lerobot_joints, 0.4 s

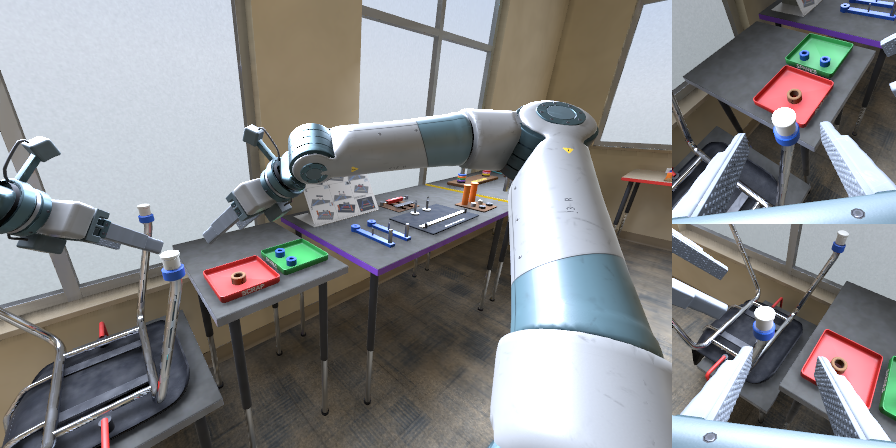R joints -27 123 44 121 -97 43 49, 648 -288 266, 75 25 -61, 31 -95 0, 70. L joints 84 6 -48 84 -114 79 11, 731 -144 253, 43 -65 -62, -83 -55 0, 80. Torso joints 453. Base. Camera 120 -68 478, 66 -66 -36, -71 -71 0
{"right_j1.pos": -27.4, "right_j2.pos": 123.1, "right_j3.pos": 43.5, "right_j4.pos": 120.8, "right_j5.pos": -96.7, "right_j6.pos": 42.6, "right_j7.pos": 48.8, "right_grip.pos": 54, "left_j1.pos": 84.0, "left_j2.pos": 6.5, "left_j3.pos": -47.9, "left_j4.pos": 84.2, "left_j5.pos": -114.2, "left_j6.pos": 79.4, "left_j7.pos": 10.9, "left_grip.pos": 63, "t1.pos": 453.1, "forward.pos": 0.0, "left.pos": 0.0, "turn_left.pos": 0.0}

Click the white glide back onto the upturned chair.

{"right_j1.pos": -27.5, "right_j2.pos": 123.1, "right_j3.pos": 43.5, "right_j4.pos": 120.8, "right_j5.pos": -96.7, "right_j6.pos": 42.6, "right_j7.pos": 48.8, "right_grip.pos": 54, "left_j1.pos": 85.4, "left_j2.pos": 9.2, "left_j3.pos": -46.3, "left_j4.pos": 88.1, "left_j5.pos": -111.7, "left_j6.pos": 82.5, "left_j7.pos": 12.7, "left_grip.pos": 63, "t1.pos": 453.0, "forward.pos": 0.0, "left.pos": 0.1, "turn_left.pos": 0.0}
